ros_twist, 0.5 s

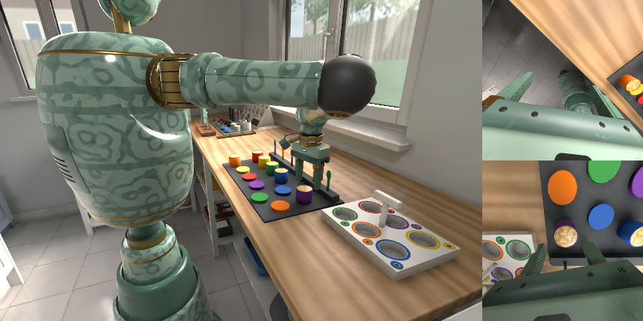R 359 -388 85, 0 0 -100, 30 95 0, 66. L 470 279 187, 0 0 -100, 0 -100 0, 110. Base. Camera -270 -686 419, 69 63 -36, 66 -75 -4

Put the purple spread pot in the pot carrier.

right_twist: {linear: {x: 0.000, y: 0.001, z: -0.012}, angular: {x: 0.00, y: 0.00, z: 0.00}}
right_gripper: {position: 0.066}
left_twist: {linear: {x: 0.000, y: 0.000, z: 0.000}, angular: {x: 0.00, y: 0.00, z: 0.00}}
left_gripper: {position: 0.110}
cmd_vel: {linear: {x: 0.000, y: 0.000}, angular: {z: 0.000}}
